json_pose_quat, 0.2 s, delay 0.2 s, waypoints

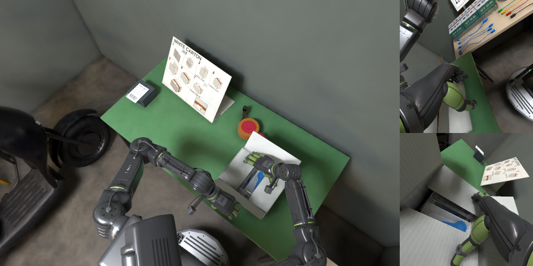R 548 -101 118, 1 0 -100, 20 98 0, 96, tips 15 -37 105, 21 130 107, 4 129 109, -13 131 105, -30 124 85. L 303 -50 168, 0 3 -100, -3 100 3, 63, tips 15 -8 124, 21 -86 126, 4 -86 125, -12 -87 121, -27 -88 109. Base. Camera 107 -160 1311, 35 30 -89, 55 -84 -7
{"right": {"position": [0.548, -0.101, 0.118], "rotation": [0.007, 0.102, 0.995, 0.001], "gripper": 0.096, "thumb": [0.015, -0.037, 0.105], "index": [0.021, 0.130, 0.107], "middle": [0.004, 0.129, 0.109], "ring": [-0.013, 0.131, 0.105], "little": [-0.030, 0.124, 0.085]}, "left": {"position": [0.303, -0.050, 0.168], "rotation": [0.002, 0.015, -1.000, -0.013], "gripper": 0.063, "thumb": [0.015, -0.008, 0.124], "index": [0.021, -0.086, 0.126], "middle": [0.004, -0.086, 0.125], "ring": [-0.012, -0.087, 0.121], "little": [-0.027, -0.088, 0.109]}, "base": [0.000, 0.000, 0.000]}

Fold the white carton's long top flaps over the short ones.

{"right": {"position": [0.546, -0.104, 0.112], "rotation": [0.001, 0.100, 0.995, 0.001], "index": [0.022, 0.130, 0.106], "middle": [0.004, 0.125, 0.111], "ring": [-0.013, 0.130, 0.105], "little": [-0.030, 0.125, 0.083]}, "left": {"position": [0.353, -0.053, 0.208], "rotation": [0.002, 0.007, -1.000, -0.013], "ring": [-0.012, -0.086, 0.121]}}
